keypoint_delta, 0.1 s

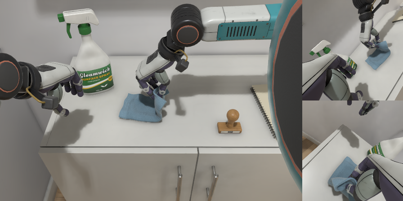R -1 517 529, 17 98 -2, -97 17 14, 2, tips 14 36 122, 21 53 121, 4 54 122, -13 48 120, -28 50 106. L -193 432 426, 5 99 13, -34 14 -93, 42, tips 15 -19 122, 21 -76 123, 4 -77 123, -12 -77 119, -27 -79 107. Camera 589, -2 71 70, 100 3 0

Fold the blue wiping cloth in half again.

R469503507513496496523497495t506538477i499479490m501490495r500500500l500501501 L500500500499501496502499504t500500500i500500500m500501500r500500500l500500500
